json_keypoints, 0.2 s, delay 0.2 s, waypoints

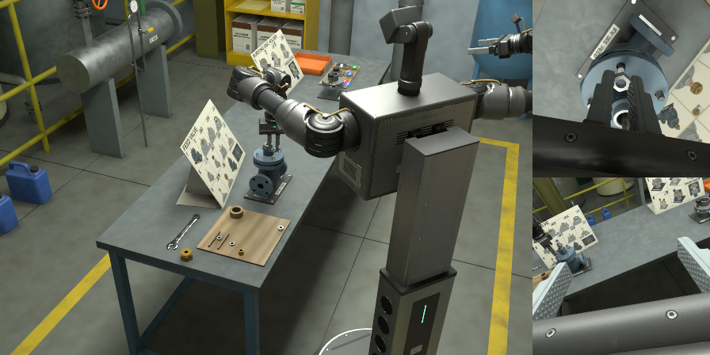R 334 -521 1393, 82 49 -29, 50 -87 -4, 110. L 586 164 1015, 0 0 -100, 38 93 0, 16. Base. Camera -1101 979 2118, 76 -35 -55, -42 -91 0
{"right": {"points": [234.9, -579.2, 1428.2, 301.2, -464.3, 1396.3, 366.1, -576.8, 1390.7]}, "left": {"points": [585.5, 163.4, 1134.9, 592.8, 180.4, 1015.0, 579.2, 147.3, 1014.8]}, "base": [0.0, 0.0, 0.000]}

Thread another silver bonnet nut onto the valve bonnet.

{"right": {"points": [235.0, -579.0, 1427.8, 301.2, -464.0, 1395.9, 366.1, -576.5, 1390.3]}, "left": {"points": [586.0, 163.8, 1124.9, 589.8, 173.0, 1004.9, 582.1, 154.6, 1004.9]}, "base": [-0.1, 0.0, -0.001]}
